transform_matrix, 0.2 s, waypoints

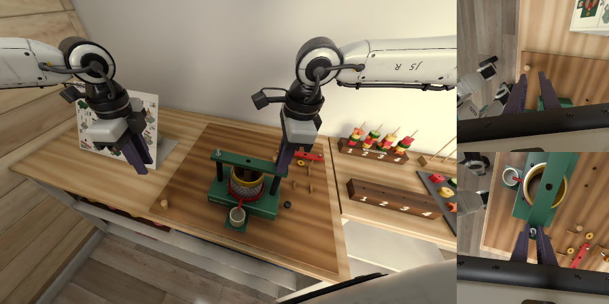R 400 -228 204, 1 0 -100, 93 -36 1, 14. L 489 130 205, 0 0 -100, 96 -29 0, 25. Base. Head -14 45. Camera 149 -20 549, 69 -17 -71, -24 -97 0
right matrix: 0.362 0.932 0.005 0.400 0.932 -0.362 -0.005 -0.228 -0.002 0.006 -1.000 0.204; gripper: 0.014
left matrix: 0.289 0.957 -0.002 0.489 0.957 -0.289 0.000 0.130 -0.001 -0.002 -1.000 0.205; gripper: 0.025
base: 0.000 0.000 0.000
head: -0.243 0.785

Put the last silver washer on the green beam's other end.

right matrix: 0.361 0.932 0.005 0.400 0.932 -0.361 -0.005 -0.229 -0.003 0.007 -1.000 0.203; gripper: 0.025
left matrix: 0.289 0.957 -0.003 0.489 0.957 -0.289 0.000 0.130 -0.001 -0.003 -1.000 0.205
head: -0.240 0.785
